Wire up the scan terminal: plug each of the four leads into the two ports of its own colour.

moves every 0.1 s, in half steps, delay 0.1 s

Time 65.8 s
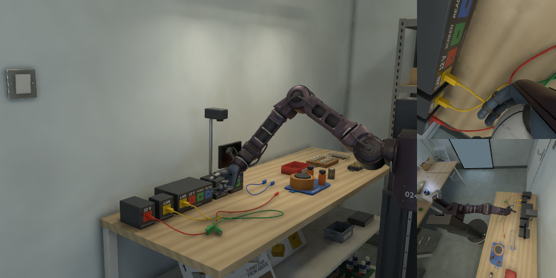C511 R504612605417505445505600501024t512520605i519560607m505554603r492534556l482532550e584537617

Rt500472498i495526497m500486466
Ri495517496m501494472
Rm501498487
Rt500496499m501499495
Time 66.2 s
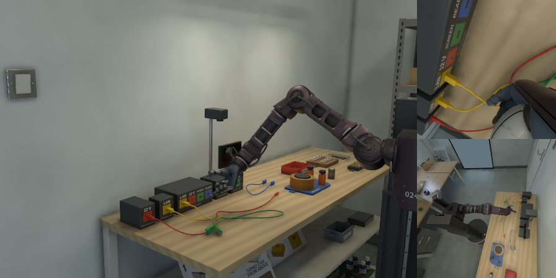C511 R504612605417505445505600501058t512492604i514587605m505537566r492534556l482532550e584537617

Rm500500497
hold
B503500495
B512500483
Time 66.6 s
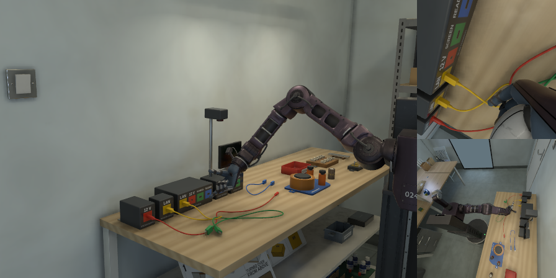C511 R504612605417505445505600501059t512489603i513586605m505537562r492534556l482532550e584537617

B525499465
B536498448
B544497437
B546497434
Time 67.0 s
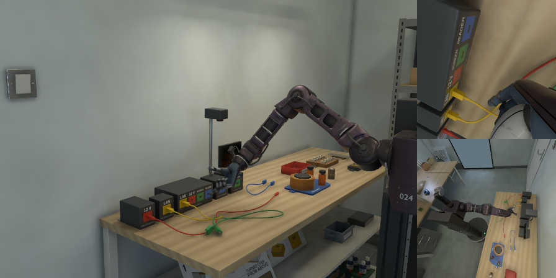C511 R504612616410505457505600500059t512489603i513586605m505537562r492534556l482532550e585537618

B544497437
B536497447
B526498462
B514499480
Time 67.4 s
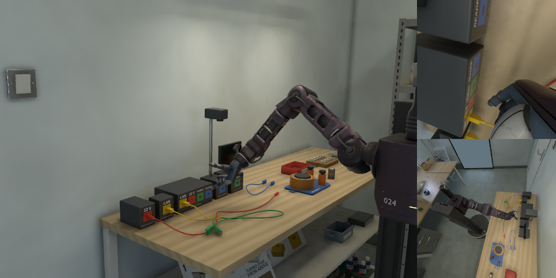C511 R505613629404505471505600500059t512489603i513586605m505537562r492534556l482532550e586537618

B504500494
B500500499
B501500498
B503500495
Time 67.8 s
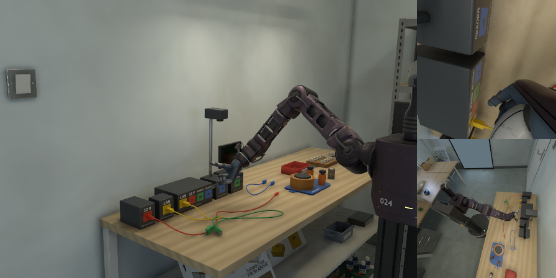C511 R506612631404504473505600499059t512489603i513586605m505537562r492534556l482532550e586537618

B504500494
B506500492
B507500491
B508500489
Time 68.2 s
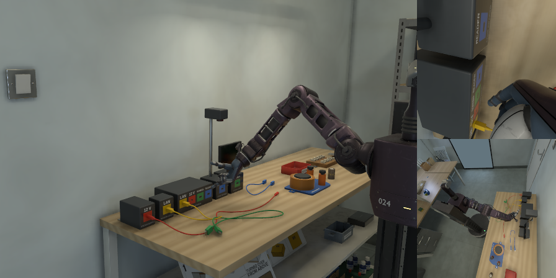C511 R506612633403505475505600499059t512489603i513586605m505537562r492534556l482532550e586537618

B508500489
B509500487
B509500487
B509500486
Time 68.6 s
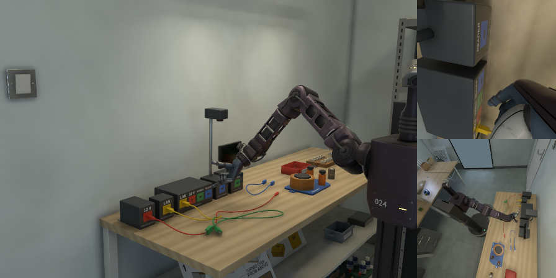C511 R507612636403505478505600499059t512489603i513586605m505537562r492534556l482532550e586537618

B510500485
B511500484
B511499484
B511499484
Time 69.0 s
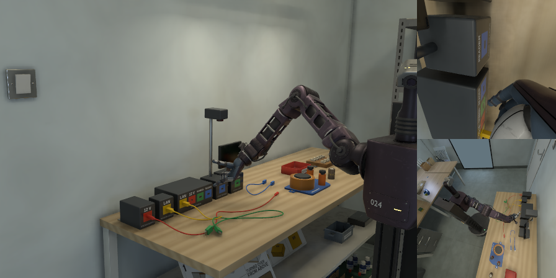C511 R508612639402505483505600499059t512489603i513586605m505537562r492534556l482532550e587537619

B511500484
B511500484
B511500484
B511500485
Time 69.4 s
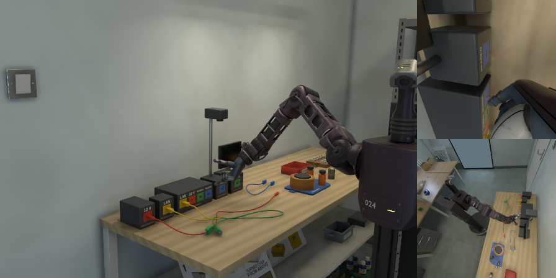C511 R509612643401505487505600499059t512489603i513586605m505537562r492534556l482532550e587537619

B510500485
B510499486
B509499487
B509500488
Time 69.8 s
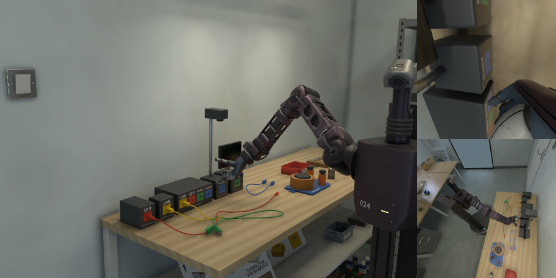C511 R511612646400505491505600498059t512489603i513586605m505537562r492534556l482532550e587537619

B508500489
B507500490
B505500491
B505500492
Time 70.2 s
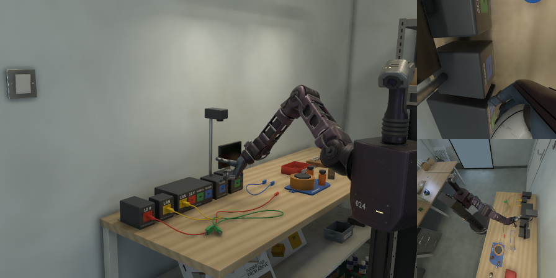C511 R512612649400505494505600498059t512489603i513586605m505537562r492534556l482532550e587537619

B504500494
B503500496
hold
B501500499
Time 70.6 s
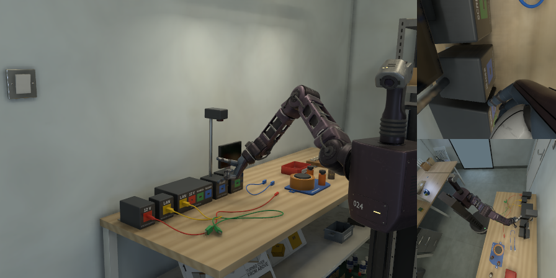C511 R512612650400505496505600498059t512489603i513586605m505537562r492534556l482532550e587537619

hold
B502500498
B503500496
B504500495
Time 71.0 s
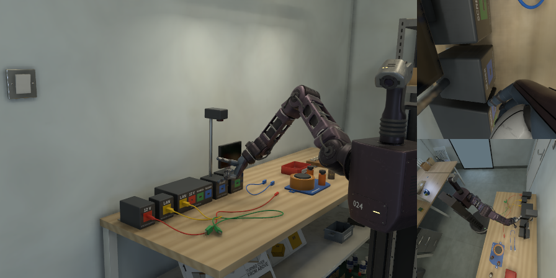C511 R512612650400505496505600498059t512489603i513586605m505537562r492534556l482532550e587537619

B504500494
B504500493
B505500493
B505500493
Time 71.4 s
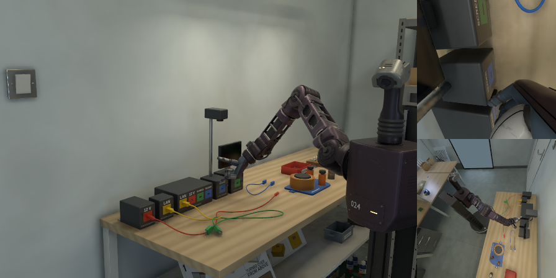C511 R513612652400505498505600498059t512489603i513586605m505537562r492534556l482532550e588537619

B505500493
B504500493
B504500494
B503499495
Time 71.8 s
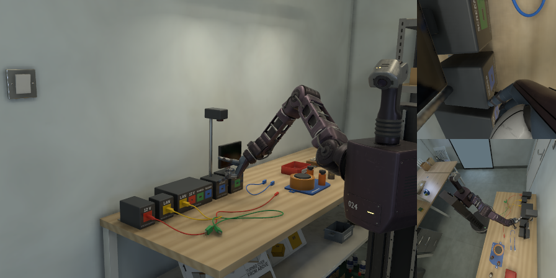C511 R514612653400505500505600498059t512489603i513586605m505537562r492534556l482532550e588537619

B503499496
hold
Ri500504499
Ri501505498
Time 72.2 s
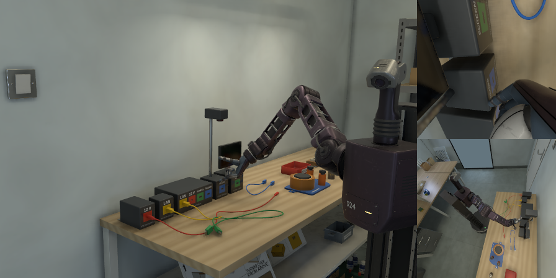C511 R514612654400505501505600498060t512489603i512586605m505537562r492534556l482532550e588537619

hold
Ri500501499
Ri500500501
hold
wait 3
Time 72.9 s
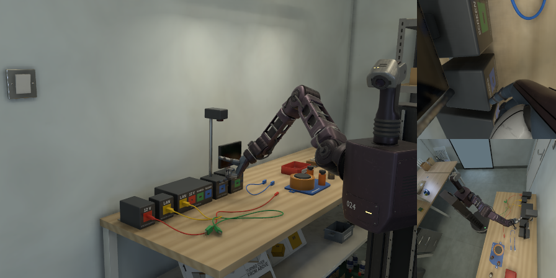C511 R514612654400505501505600498061t512489603i513590603m505537562r492534556l482532550e588537619

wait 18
R510500497509508495500t500508501i499491500
R522502499516516488500t501512498i500482491
R533500498520520485500t500512494i500483487
R533502497519520482500t500512488i501489489
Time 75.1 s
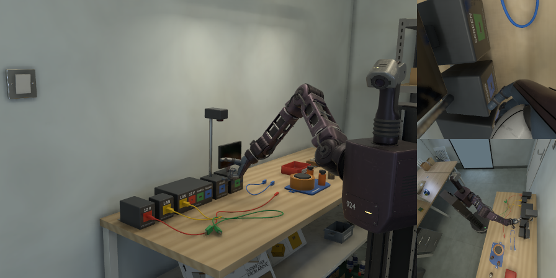C511 R518613654401510510511599506040t513501602i513571596m505537562r492534556l482532550e594535619

R533504495517520480500t500511489i501490496e600546518
R535506495517520476500t501511493i501490500e604568521
R547504498523526469500t501510497i501489500e577556513
R557502500526532459500t501511499i500495500e528514500
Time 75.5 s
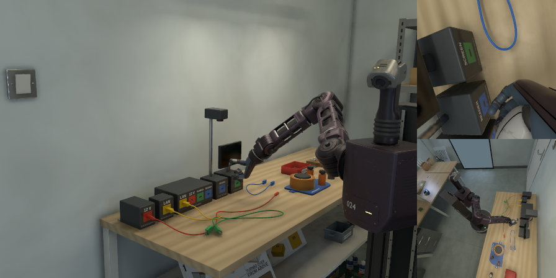C511 R526614655406523526528595516020t513515591i514559592m505537562r492534556l482532550e612545622

R561500500525536453500t500504500i500499499
R561500498519536448500t500501499i501496498m500500499r500500499l500501499
R561502500511536447500t500499500i500498500m500500501r501500500l500501500
R562504503505536446500t501502500m500500501r500500501
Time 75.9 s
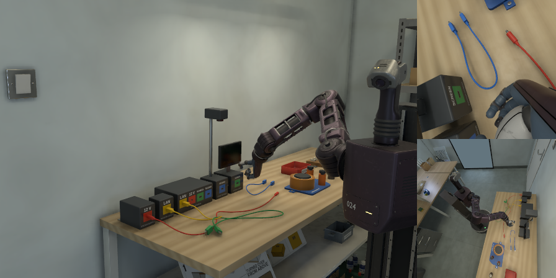C511 R539615656427546551561577518013t514520590i515555591m505537562r492534555l482533549e608539620

R562506503498534445500t501504500r500500501l500500501
R562506503490534444500t501504499i501496499m500500499r500500499l500499500
R560512504481534445500t500502500i500499500m500500499r500500499
R558516506475534448500t500503499i501496499e430496498
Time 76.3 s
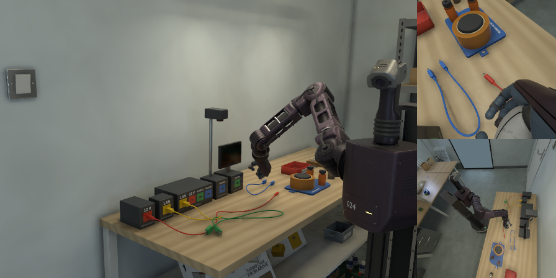C511 R553617657462570561587549497009t515524590i515554591m505536562r492534555l482533550e597535618

R555524508470532453500t500500501i500502500m500500501e418500495
R551530507466532457500t500499500e414512496
R544540506459532462500t500499500e417536504
R537546507458530470500e424554512
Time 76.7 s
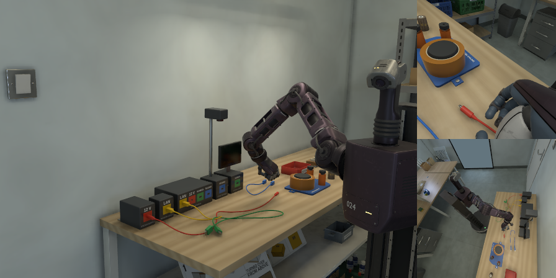C511 R564624659499589545594516469009t515524590i515555591m505536563r492534555l482532550e581537618

R529546506467524479500e442556512
R524540503477516489500e460548511
R514522498489508494500
hold
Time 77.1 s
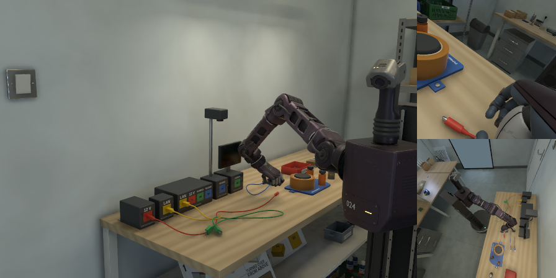C511 R570632660513595528590500456009t515524590i515555591m505536563r492534555l482532550e572545619

hold
hold
R502502502
R512516518495504503500e489522505
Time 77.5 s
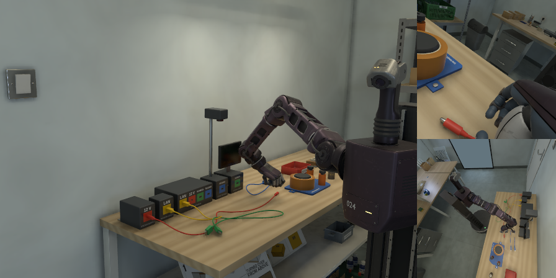C511 R570632660514595528590500456009t515524590i515555591m505536563r492534555l482532550e572546619

R520532533491508505500e479544507
R519540537491508505500e477554509
R515542526494506503500e484554510
R508538513
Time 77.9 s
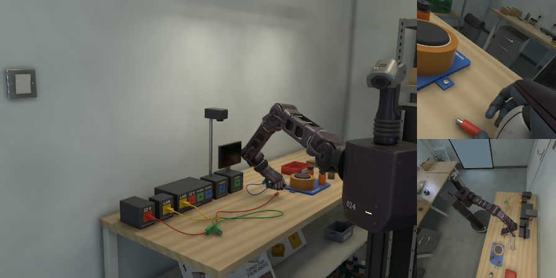C511 R573640666512597522588500452009t515524590i515555591m505536563r492534555l482532550e569554621

R504536503
R500522498
hold
hold
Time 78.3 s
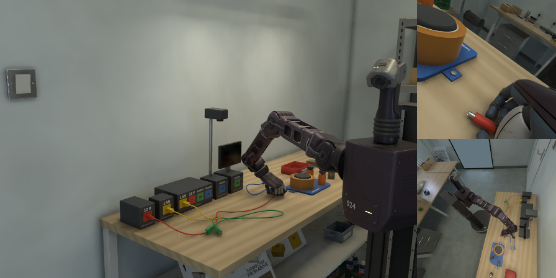C511 R574645667512597521587500451009t515524590i515555591m505536563r492534555l482532550e568559622

Rt500504501i500496501
hold
Ri500495500
Rt500502500i501495500
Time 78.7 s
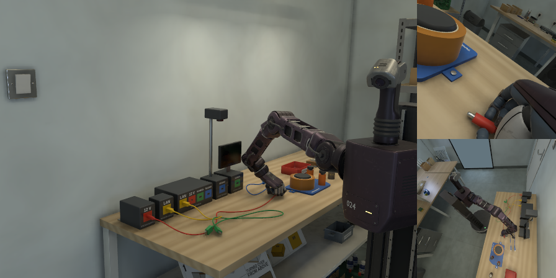C511 R574644667512597521587500451004t515527591i515552592m505536563r492534555l482532550e568559622

Ri501495500
Rt500497500i500499500
Rt500502498i500496497m500500499
Rt501507496i501493495m500500497r500500498l501501498
